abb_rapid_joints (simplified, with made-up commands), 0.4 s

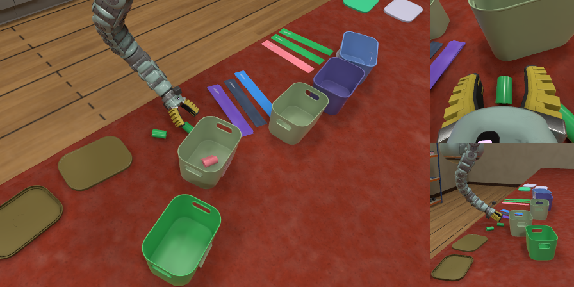R joints -74 -10 -12 16 31 12 140, 269 193 72, 52 69 -51, 80 -61 0, 59. Torso joints 784. Camera 1215 203 1099, -63 7 -78, -1 100 10
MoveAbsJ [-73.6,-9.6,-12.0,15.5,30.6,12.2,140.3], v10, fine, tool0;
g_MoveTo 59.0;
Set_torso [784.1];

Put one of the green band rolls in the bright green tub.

MoveAbsJ [-72.9,-8.7,-11.3,14.2,31.4,12.6,141.3], v40, fine, tool0;
g_MoveTo 57.8;
